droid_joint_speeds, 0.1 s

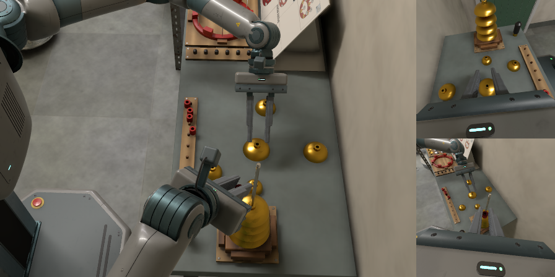R joints 104 55 -82 114 -80 59 8, 625 -149 325, 40 58 -71, 82 -57 -1, 17. L joints 77 41 -81 82 -62 62 -59, 687 123 91, 0 -71 -71, -100 0 0, 33. Torso joints 598. Base. Camera 581 -588 1134, -2 56 -83, 100 3 0

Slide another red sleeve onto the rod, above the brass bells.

[0.02, -0.07, 0.03, -0.08, 0.02, 0.03, -0.01, 0.91, -0.06, 0.00, 0.01, -0.03, -0.01, -0.01, -0.07, 0.74, 0.000, 0.000, 0.000, 0.00]
